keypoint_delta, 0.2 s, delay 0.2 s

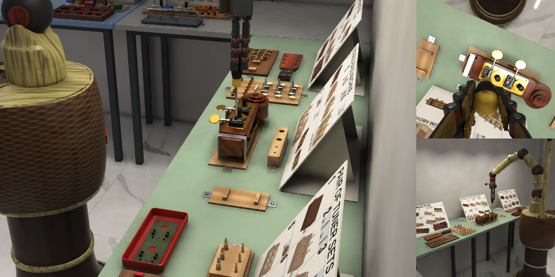R 73 502 1382, -1 100 1, -18 -1 98, 31. Camera 779, 0 47 88, 100 0 0

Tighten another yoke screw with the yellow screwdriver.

R499494501522500518480501476
